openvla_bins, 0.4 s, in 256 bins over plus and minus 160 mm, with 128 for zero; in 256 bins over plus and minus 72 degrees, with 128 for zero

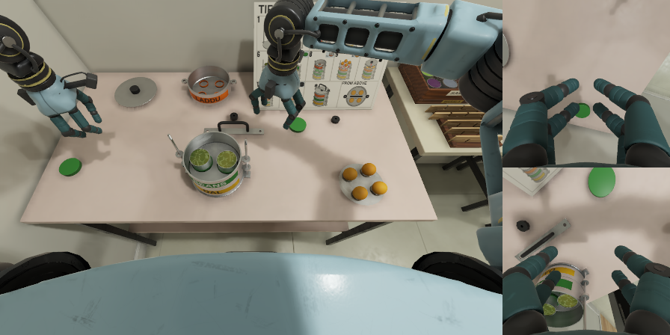R 62 -142 542, 0 46 89, 83 49 -25, 70, tips 19 -43 131, 19 43 131, -19 43 131, -19 -44 131. L -399 -103 518, 0 45 89, 32 85 -43, 17, tips 18 17 131, 19 -17 131, -19 -17 131, -19 17 131. Base. Head 0 63. Camera 576, 0 -45 -89

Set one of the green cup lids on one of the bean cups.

164 117 160 128 153 179 161 128 128 128 128 128 128 128 128 128 128 128 128 128 128 128 128 128 128 40 128 128 128 128 128 128 128 128 128 128 128 128 128 128 128 128 128
